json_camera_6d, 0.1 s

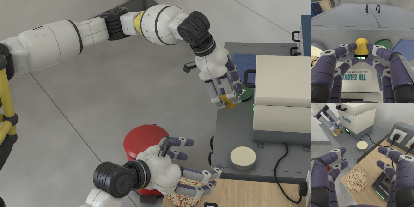R 138 188 1507, 75 -5 66, 58 52 -62, 113, tips 29 -70 235, 29 69 235, -29 70 234, -29 -70 234. L 287 -31 1804, 47 68 57, 16 -70 70, 34, tips 30 28 235, 29 -31 235, -29 -24 233, -29 24 233. Camera 1353, -10 -71 -69
{"right": {"position": [0.138, 0.188, 1.507], "rotation": [0.316, -0.851, -0.420, 0.585, 0.523, -0.620], "gripper": 0.113, "thumb": [0.029, -0.070, 0.235], "index": [0.029, 0.069, 0.235], "middle": [-0.029, 0.070, 0.234], "ring": [-0.029, -0.070, 0.234]}, "left": {"position": [0.287, -0.031, 1.804], "rotation": [-0.871, 0.235, 0.431, 0.157, -0.699, 0.698], "gripper": 0.034, "thumb": [0.030, 0.028, 0.235], "index": [0.029, -0.031, 0.235], "middle": [-0.029, -0.024, 0.233], "ring": [-0.029, 0.024, 0.233]}}

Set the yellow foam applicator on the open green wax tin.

{"right": {"position": [0.138, 0.188, 1.507], "rotation": [0.316, -0.850, -0.420, 0.585, 0.524, -0.619], "gripper": 0.114, "thumb": [0.029, -0.069, 0.235], "index": [0.029, 0.069, 0.235], "middle": [-0.029, 0.069, 0.234], "ring": [-0.029, -0.070, 0.234]}, "left": {"position": [0.288, -0.030, 1.804], "rotation": [-0.874, 0.231, 0.427, 0.157, -0.697, 0.700], "gripper": 0.021, "thumb": [0.030, 0.025, 0.234], "index": [0.029, -0.028, 0.234], "middle": [-0.029, -0.026, 0.234], "ring": [-0.029, 0.027, 0.234]}}
